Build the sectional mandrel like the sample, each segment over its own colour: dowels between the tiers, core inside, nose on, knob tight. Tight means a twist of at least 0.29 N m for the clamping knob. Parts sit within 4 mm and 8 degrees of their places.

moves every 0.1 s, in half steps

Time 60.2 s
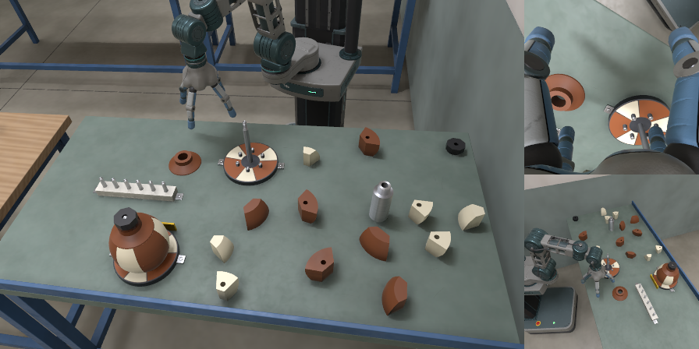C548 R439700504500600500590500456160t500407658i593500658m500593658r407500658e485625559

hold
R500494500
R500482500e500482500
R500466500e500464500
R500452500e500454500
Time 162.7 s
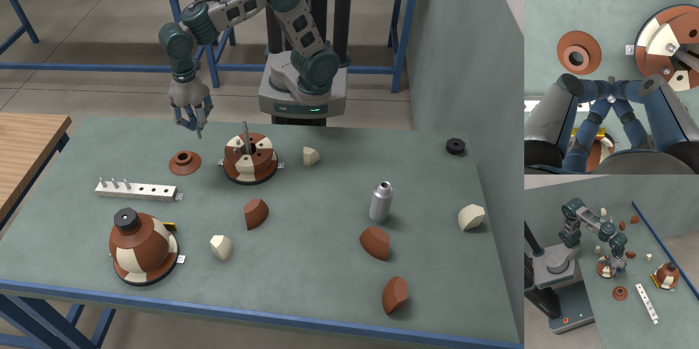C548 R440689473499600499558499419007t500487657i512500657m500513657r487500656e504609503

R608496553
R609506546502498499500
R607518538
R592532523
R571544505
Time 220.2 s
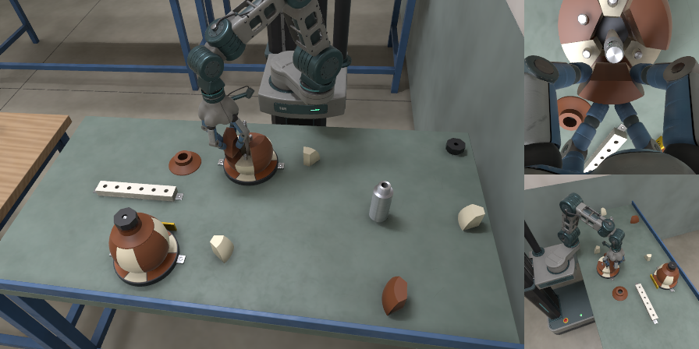C548 R457701465504600501461502408044t500456657i542500657m500519656r482500655e509608502

Ri477498492m504484492r510498495
Ri477498492m504484492r510498495
R504502498499500503500i476498492m504484492r510498495
R505506497498500508500i476498492m504484492r510498495
R506508499498500508500i476498492m504484492r510498495
R503510501i476498491m504484491r510498495
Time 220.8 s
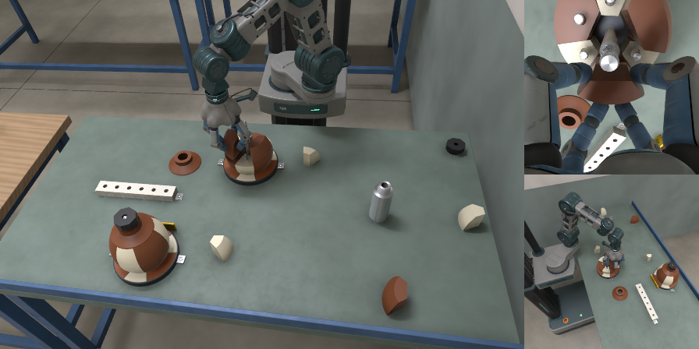C548 R458702464500600500461499408044t500456657i542500657m500519656r482500655e512608503

R500510500501500502500i476498491m504484491r510498495
R500510500i476498491m504484491r510498495
R501510502t500515496i476498492m504484492r510498495
R500510500i477498492m504484492r509498495
R500510500i477498491m504485492r509498495
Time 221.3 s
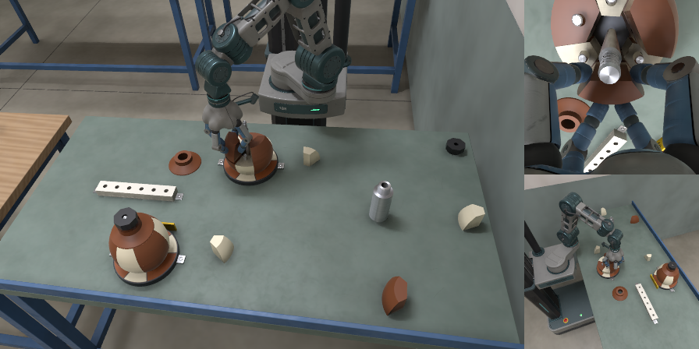C548 R457706464499600500461499408044t500456657i542500657m500519656r481500655e511608502

R500510500t500516495i476498491m504485492r509498495
R500512500i476498491m504485492r509498495
R500508500t500515496i476498492m504485492r509498496
R500498500i477498492m504485492r509498496
Ri477498492m504485492r509498496
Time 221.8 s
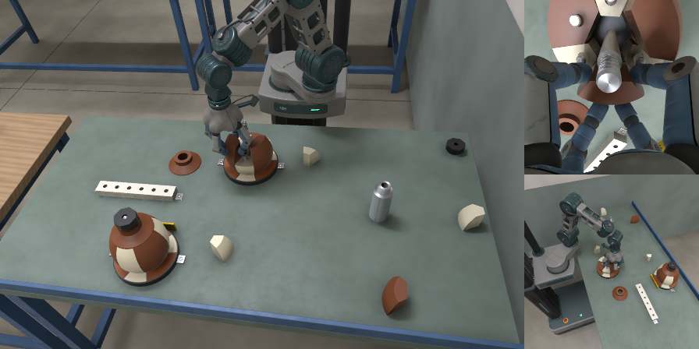C548 R458707464499600500461499408044t500456657i542500656m500519656r481500655e510609501

Ri476498492m504485493r509498496
Ri476498492m504485493r509498496
Ri477498492m504485493r509498496
Ri477498492m504485492r509498496
R500500500i478498492m503486493r508498496
R500502500t500507498i489499497m502493497r504499498
Rt500499500i501500500m500501500r499500500
R500502500t500498500i502500500m500503500r497500500
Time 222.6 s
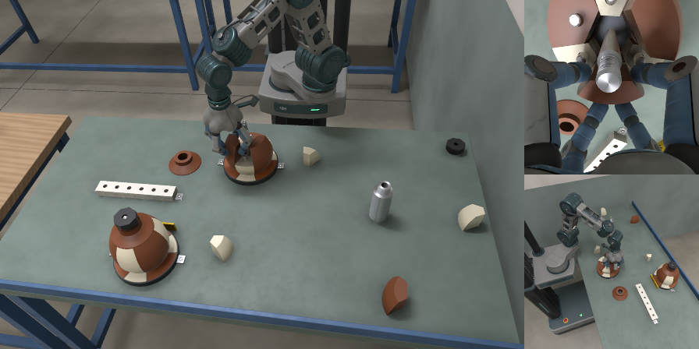C548 R458707464499600500461499408046t500455657i544500657m500520656r481500655e510609501

Rt500496500i504500500m500505500r495500500
R500500500t500493500i507500500m500516500r483500501
R500498500t500492501i508500501m500529500r475500502
R500488500t500498501i503500501m500522501r480500502
R500474500t500504500i497500500m500512500r488500501
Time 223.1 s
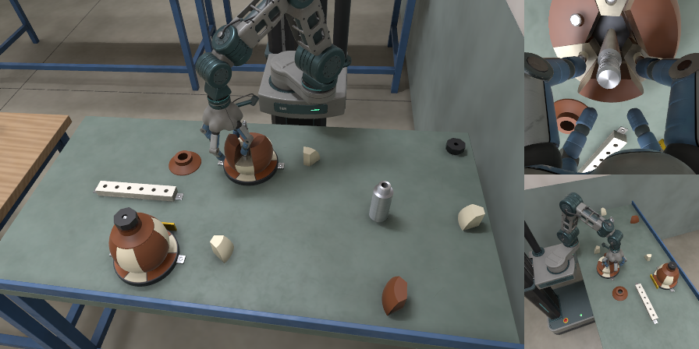C548 R458706464499600500461499408078t500448658i551500657m500545657r457500657e511609502

R495458491t500507500i495500500
R489444479
R499442455499502498500
R523448429498504496500t500499500i501500500m500502500r497500500
R550460412495506496500t500497500i503500500m500503500r496500500
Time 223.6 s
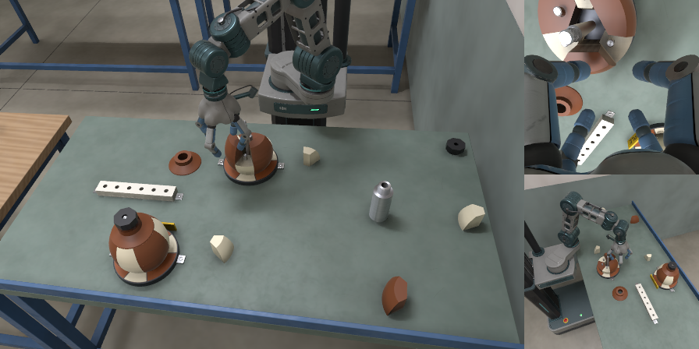C548 R460692453500600499459499409075t500453657i547500657m500547657r454500657e512608501

R566472408494510494500
R576480409494512494500
R580488409493512492500
R584494411492514493500
R585500413491514491500
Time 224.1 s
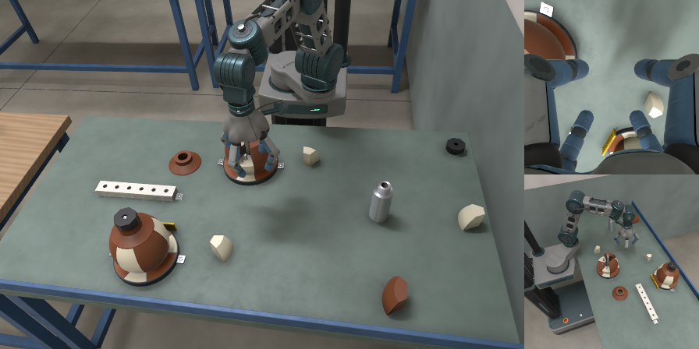C548 R481688428504600494448497415079t500451657i549500657m500549657r451500657e514610494

R586502415491512491500
R586506415491512491500
R589508416492514493500
R589510416490514494500
R589514416489514492500
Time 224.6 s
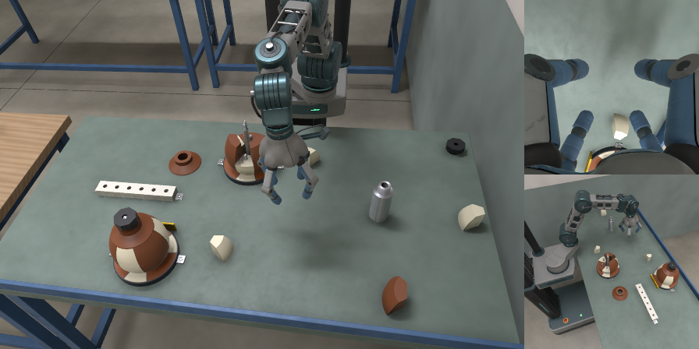C548 R504689406509599486438494422079t500451657i549500657m500549657r451500657e516614484

R590516418489514492500
R588518419489514492500e525532454
R590520418490514494500
R591522419490514494500
R588526419488514495500
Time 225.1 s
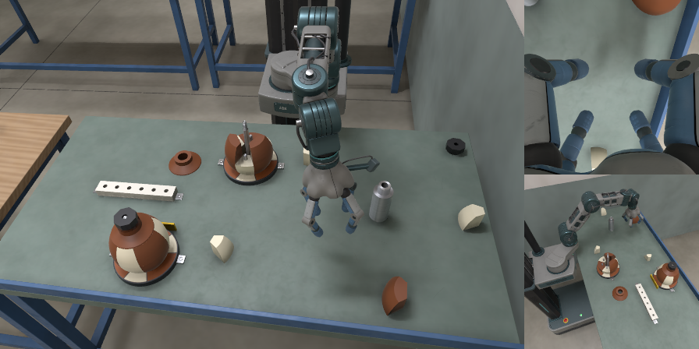C548 R527694384511597477428493431079t500451657i549500657m500549657r451500657e523622471

R586528419488514495500
R589530420488514495500
R587532421486516494500
R583534426486516494500
R574534435488514495500
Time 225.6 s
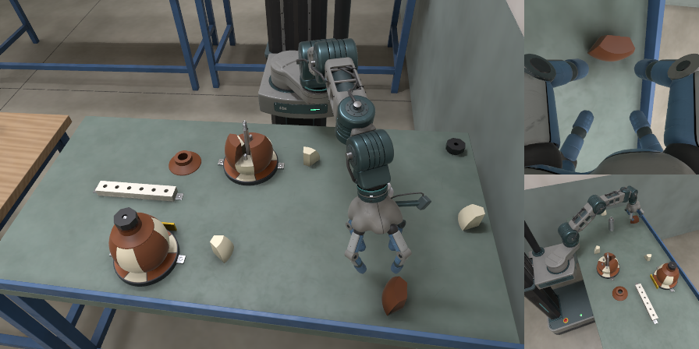C548 R550702364512594467419490443079t500451657i549500657m500549657r451500657e532637458

R563532443489514497500
R545528457490512499500
R530524470492508498500
R516516483495504498500
R504508491
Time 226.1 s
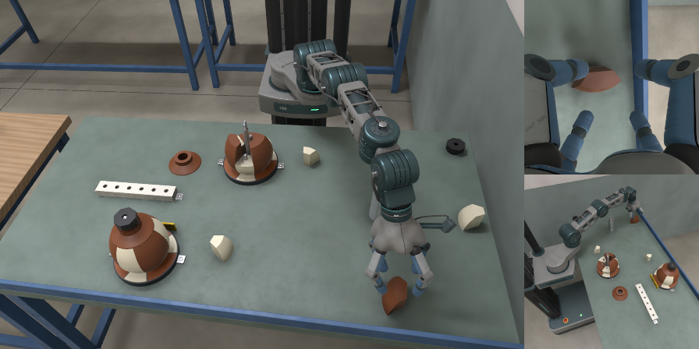C548 R559708355510592461414488450079t500451657i549500657m500549657r451500657e537650451

hold
hold
R498502501
R498514501
R498528501500502500500
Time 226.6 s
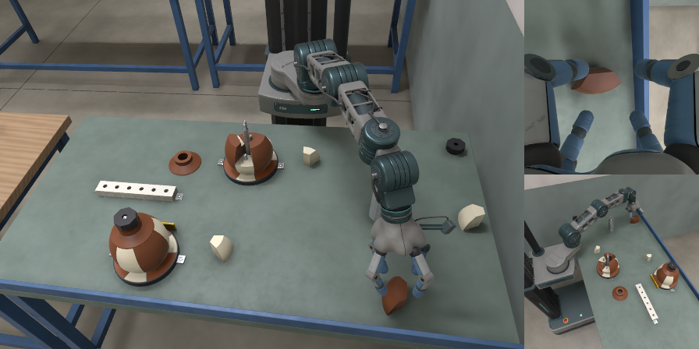C548 R559710355510591461414488450079t500451657i549500657m500549657r451500657e537650451

R496542500
R494550501e505512504
R498552501e505516502
R503548501t500505500i496500500m500496500r504500500e504516500
R500538500e503512501
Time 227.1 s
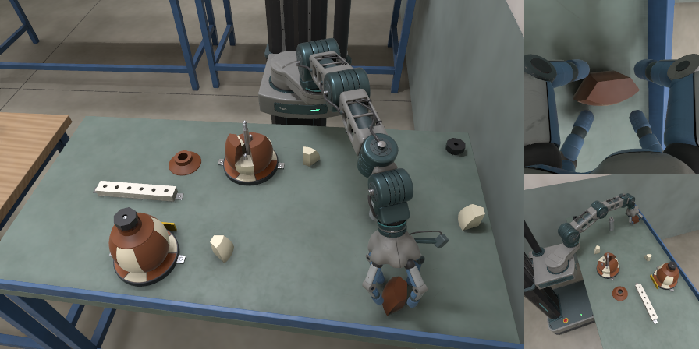C548 R559723355510591461414488450075t500453657i548500657m500547657r453500657e538653451

R497524499t500505500i496500500e500508500
R500512500t500505500i496500500m500496500r504500500e501504502
Rt500505500i496500500r504500500e501502502
Rt500505500i496500500m500496500r504500500
Rt500505500i496500500m500496500r504500500
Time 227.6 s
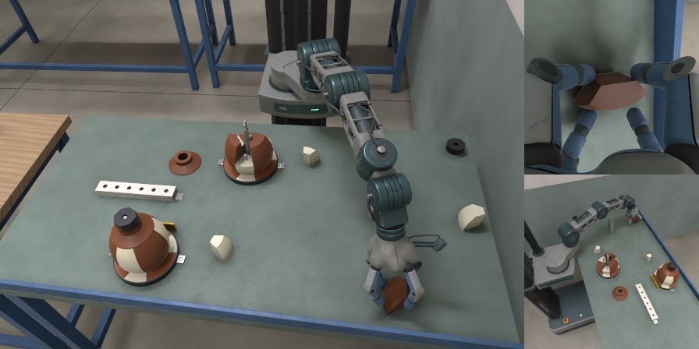C548 R559726355510591461414488450062t500461657i543500657m500542657r458500657e539654451

Rt500505500i501500500r504500500
Rt500499500i501500500m500497501r504500501
Rt500499500m500496501r499500501
hold
Rm500495500r498500500
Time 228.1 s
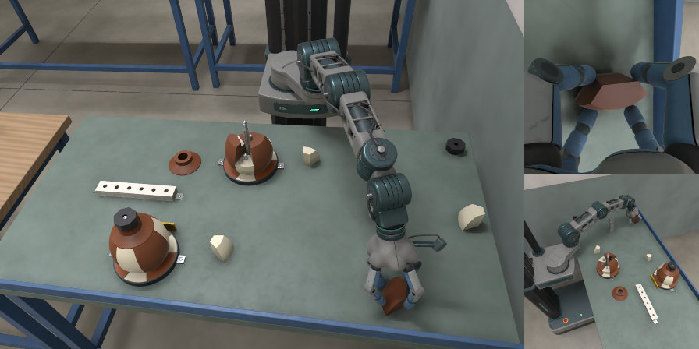C548 R559726355510591461414488450057t500461658i544500657m500537658r459500658e539654451

Rm500494500
hold
Rm500495500
Rt500501499i499500499m500498499r503500499
Rt500509497i487500497m500487495r514500496
Rt500517494i475500492m500477489r525500491
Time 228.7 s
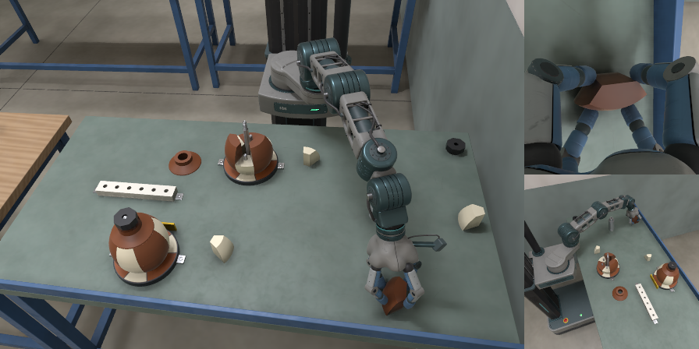C548 R559726355510591461414488450049t500463657i541500657m500531657r462500657e539654451

Rt500521492i469500488m500470485r530500487
Rr528500488
Ri471500489m500472486
R500498500t500519493r527500489
R496488502
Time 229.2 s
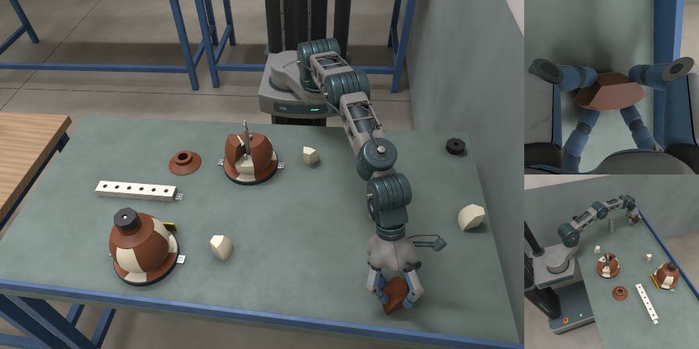C548 R559725355510591461414488450047t500463656i540500657m500529656r464500656e539654451

R495478507
R485470522
R474466537m500475487r523500490
R461464555
R450468568
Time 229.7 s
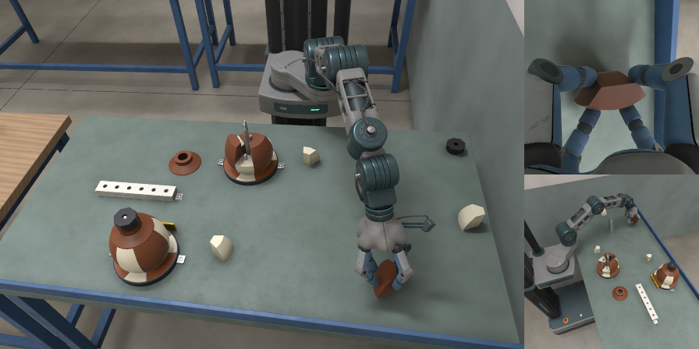C548 R552718364510591460414488450046t500463656i540500657m500528656r466500656e538641458

R442480579
R439496585
R443512583e486456558
R447522574e486472546
R457530559
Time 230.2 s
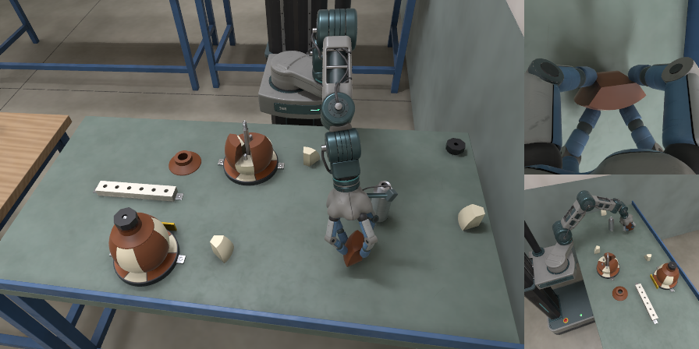C548 R537719385510591460414488450046t500463656i540500657m500528656r466500656e534626474

R466532543m501475487r523499490
R480530527m501475487r523499490
R493524513i471499488m502475487r523499490
Ri471499488m502475487r523499490
R498504501i471499488m502475487r523499490
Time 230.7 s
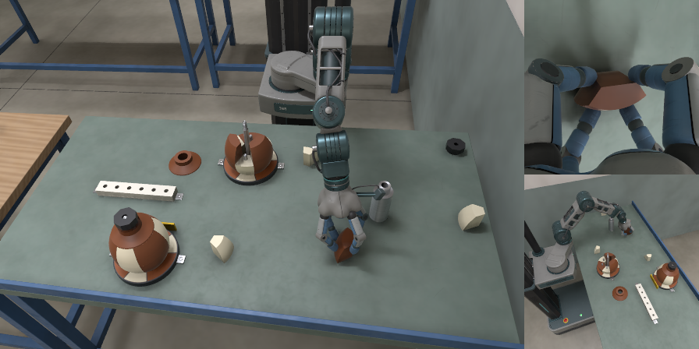C548 R534725390510591460414488450046t500463656i540500657m500528656r466500656e532625476

Ri471499489m502475488r523499491
Ri471499489m502475488r523499491
Rt500515495i478499492m502481491r518499493
R500504500t500505499i492500498m501493498r506500498
Rt500499500i501500500m500501500r499500500
Rt500497500i503500500m500503500r497500500
Rt500496500i504500500m500505500r495500500
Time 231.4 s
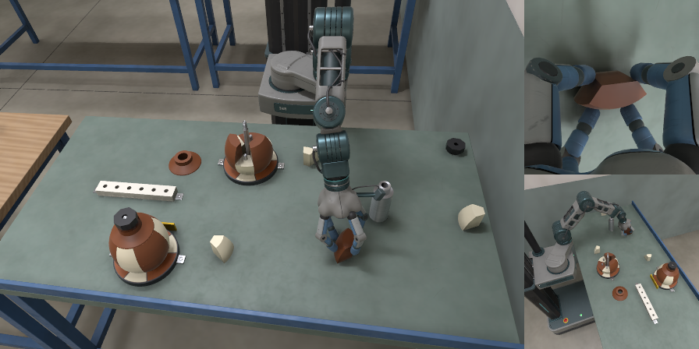C548 R534725390510591461414488450051t500460657i544500657m500530656r464500656e532626475

R500500500
R500494500
R498480501m500505500r498500500
R498464501t500499500i498500500m500509500r497500501
R500444500m500509500r497500501
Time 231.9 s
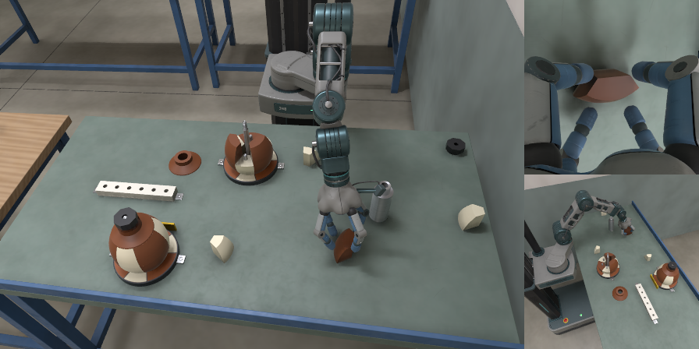C548 R534720390510591460414488450062t500458657i545500657m500539657r459500656e532624477

R501432497503500501500t500495500i503500500m500511500r493500501
R497448495522500504500m500507501
R496476493542500507500t500496501m500505501
R495498491548500508500
R494506494542500507500t500499500
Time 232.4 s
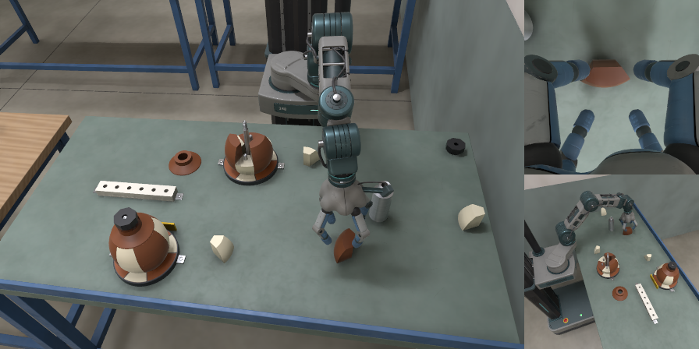C548 R533711390505599487414498448076t500452658i548500657m500547658r453500657e531626470

R496508497530500504500
R497510499520500503500
R500506500
hold
hold
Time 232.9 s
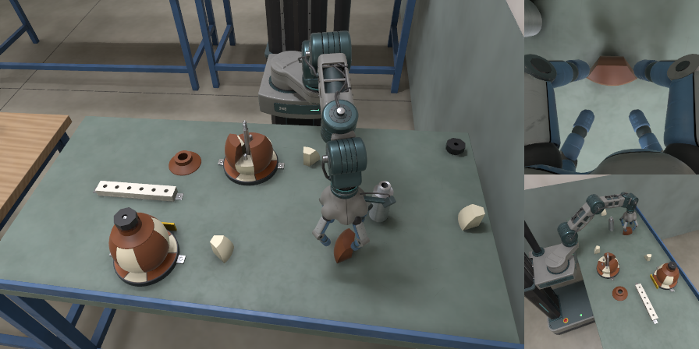C548 R533713390504600499414502448076t500452657i548500657m500548658r453500657e529633461

hold
R501516502500504500500
R502532504500506500500
R502546504500506500500
R499550503500506500500t500505500i496500500m500495499r504500500
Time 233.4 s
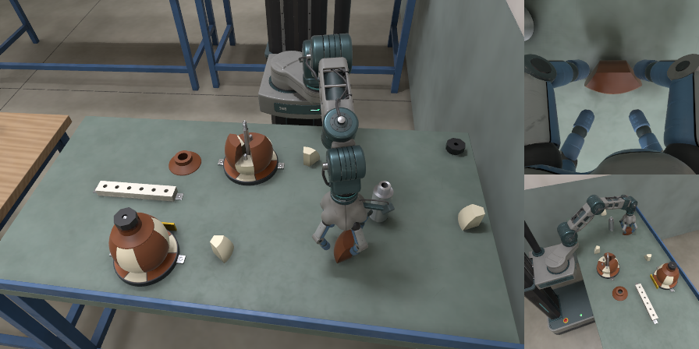C548 R533720390504600499412503452076t500452657i548500657m500548658r453500657e529635460

R498542501m500495499
R500530500i496500500m500495500r504500500
R500516500t500504500i496500500m500496500r504500500
Rt500504500i496500500m500496500r504500500
R501500502t500504500i501500500m500496500r504500500
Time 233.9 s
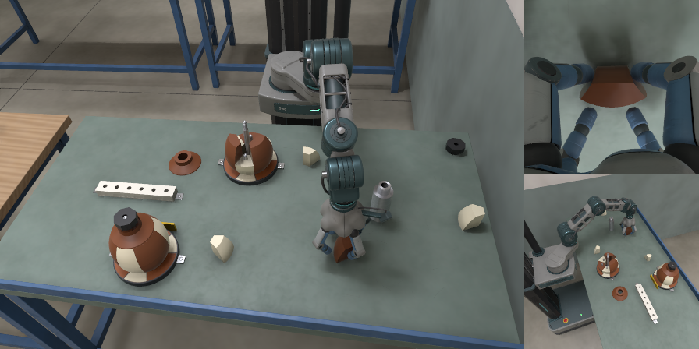C548 R533726390504600499412503453063t500459657i544500657m500541657r459500657e530637459

Rt500499500m500496500r504500500
R500500500m500496500r504500500
Rm500496500r504500500
Rm500496500r504500500
Rm500496500r504500500
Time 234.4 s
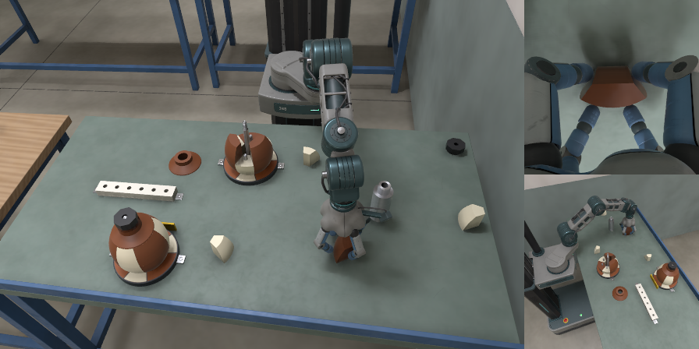C548 R533726390504600499412503453058t500458657i545500657m500535657r465500657e530637459

Rm500496500r504500500
Rm500496500r504500500
Rm500496500r504500500
Rm500501500r504500500
Rr504500500
Rr504500500
Rr504500500
Rr504500500
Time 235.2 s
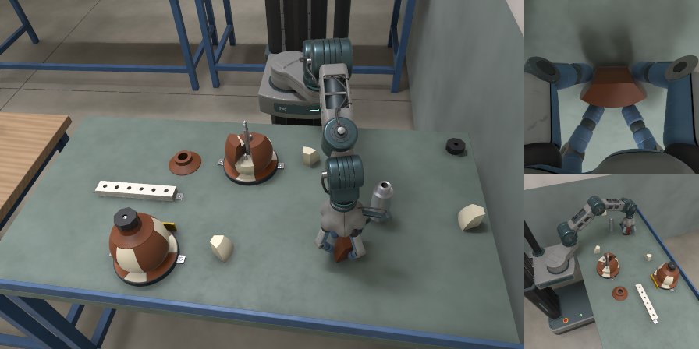C548 R533726390504600499412503453056t500458657i545500657m500533657r474500657e530637459

Rt500501500i499500500m500499500r501500500
Rt500506498i490500498m500491497r508500496
Rt500512496i481500495m500482493r516500492
Rt500515496i476500493m500479491r521500490
Rt500513496m500485493r520500490
Rm500487494
Ri477500493
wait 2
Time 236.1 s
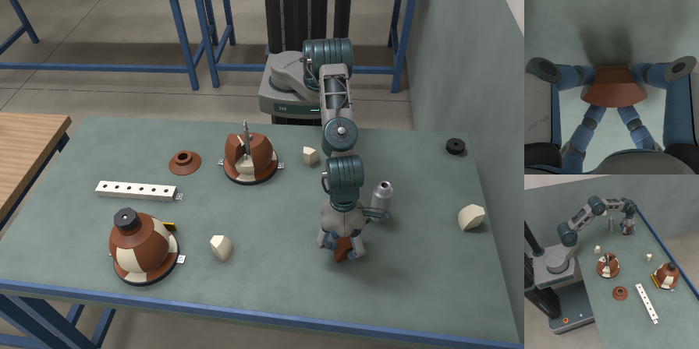C548 R533726390503600499412502453044t500461656i543500657m500524654r476500656e530637459

R498486501
R497470506500502500500
R491454516500512500500
R482442530500522500500e501464536
R471432547500530500500e501452552
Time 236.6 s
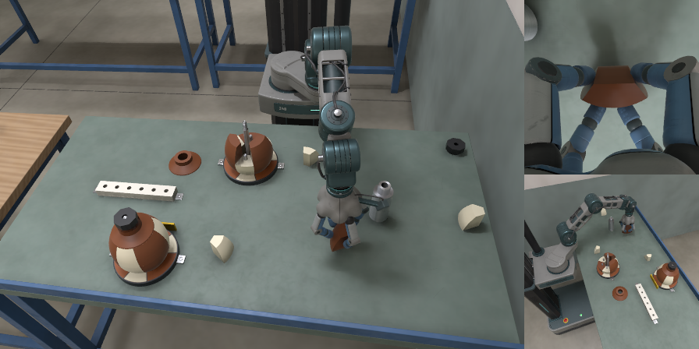C548 R530715395503600498407502463044t500461656i543500657m500524654r476500656e530631464

R462426564500534500500i476499493m500488495r519499491
R456426574502536499500i476499493r519499491
R452428580502538499500i476499493r519499491
R450430584503538501500i476499492r519499491
R449434587503538501500i476498492r519499491
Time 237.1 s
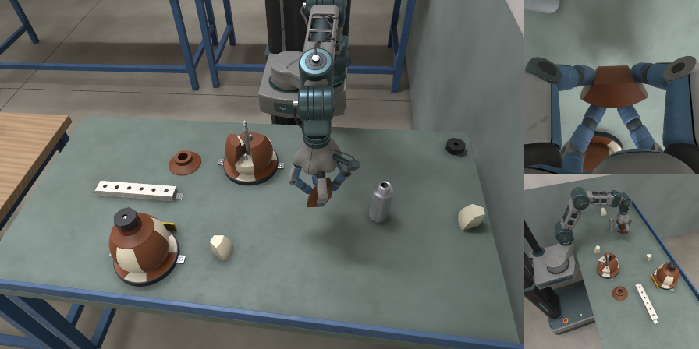C548 R518696415503600497400503496044t500461656i543500657m500524655r476500656e529616484

R447440588503538501500i476498492r519498491
R444444589503538501500i476498492r519498491
R443446592503540501500i476498492r519498491
R443450592502540499500i476498492r519498491
R443456592500538500500i476498492r519498491
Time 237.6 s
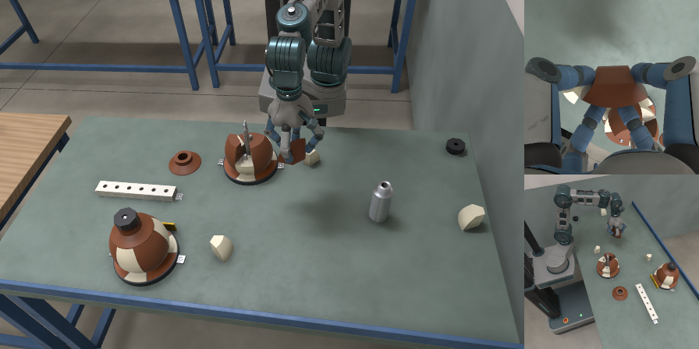C548 R504682439502600496405503531044t500461656i543500657m500524655r476500656e530607506

R440460596503538501500i476498492r519498491
R440466599503540501500i476498492r519498491
R438476599503542501500i476498492r519498491
R438486599503540501500i476497492r519497491
R438496599502540499500i476497491r519497490
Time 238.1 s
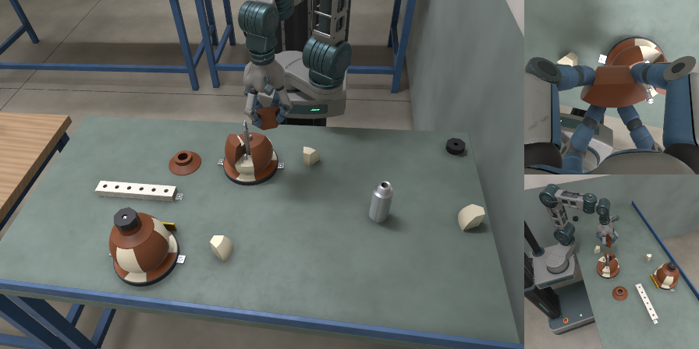C548 R488676466501600496422503563044t500461656i543500657m500524654r476500656e536605520

R436516596502540499500i476497491m500489495r519497490
R439536590503538501500i476497491r519497490
R449562570503528501500i476497492r519497490
R460580551503516501500i476497492r519497490
R473580530i477497492r519497490
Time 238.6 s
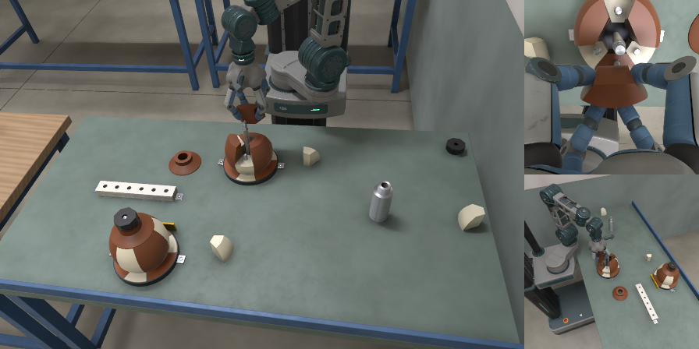C548 R475691484500600496440503580044t500461656i543500657m500524654r476500656e537605519

R486570512501502502500i477497492r519497490
R494554501i476496492r519497490
R499538498i476496492r519496491
R499520498i476496492r519496491
Ri476496492r519496491
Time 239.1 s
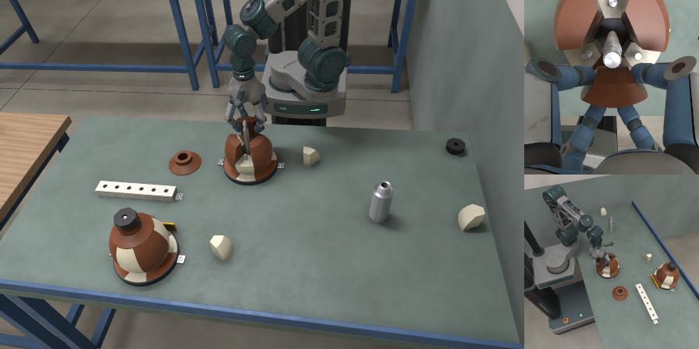C548 R474702485500600496441503580044t500461656i543500657m500524654r476500656e532605516

Ri476496492r519496491
Ri476496492r519496491
Ri476496492r519496491
R501502497503502501500i476496492r519496491
R502508495503504501500i476496492m501490496r519496491
R502510495503504501500i476496492r519496491
R503510496503504501500i476496492r519496491
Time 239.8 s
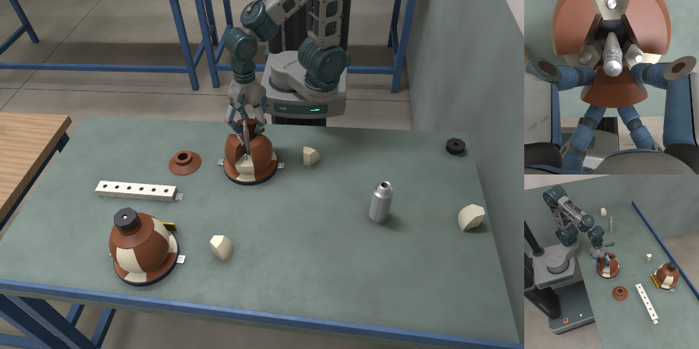C548 R474703484499600498442501582044t500461656i543500657m500524655r476500656e531605516

R501510497i476496491r519496490
R500510500i476496491r519496490
R500510500i476496491r519496490
R500510500i476496492r519496491
R500510500i476496492r519496491
